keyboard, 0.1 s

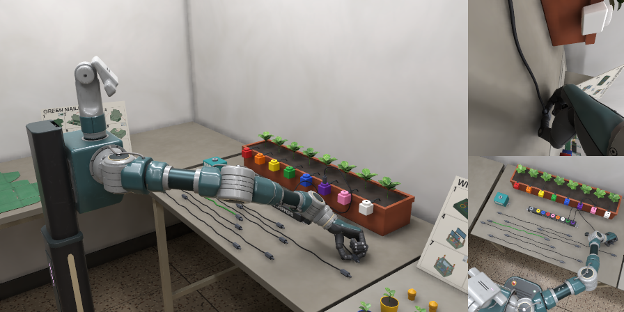R 353 835 1247, 17 75 -64, 97 -1 25, 4, tips 17 33 107, 18 61 108, 6 44 74, -10 40 66, -21 39 60. Base. Camera 836, -1 35 94, 100 4 0

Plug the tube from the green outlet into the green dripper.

> x4 thumb 1 11 -5 index 2 -9 -5 middle 0 0 -1 ring 0 0 -1 little 0 1 -1
